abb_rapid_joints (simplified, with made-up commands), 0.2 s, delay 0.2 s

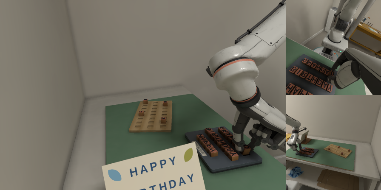R joints -10 17 99 -40 119 161, 468 35 55, 8 -20 -98, -98 14 -11, 7, tips 21 45 177, 23 82 178, 9 64 89, -14 61 79, -31 59 72. Torso joints 410. Base. Camera 890 456 431, -25 -91 -34, -95 30 -9
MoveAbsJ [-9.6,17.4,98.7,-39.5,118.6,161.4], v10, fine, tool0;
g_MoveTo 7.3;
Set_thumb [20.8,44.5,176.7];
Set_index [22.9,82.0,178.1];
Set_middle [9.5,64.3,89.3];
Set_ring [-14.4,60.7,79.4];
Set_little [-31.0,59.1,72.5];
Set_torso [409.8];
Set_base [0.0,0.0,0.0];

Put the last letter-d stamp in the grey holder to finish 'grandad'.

MoveAbsJ [-5.0,19.3,96.9,-36.7,123.1,150.6], v100, fine, tool0;
g_MoveTo 0.0;
Set_thumb [22.4,53.4,174.8];
Set_index [24.1,72.8,175.2];
Set_middle [9.4,64.3,89.2];
Set_ring [-14.7,61.1,78.8];
Set_little [-30.4,59.0,72.6];
Set_base [0.0,-0.1,0.0];
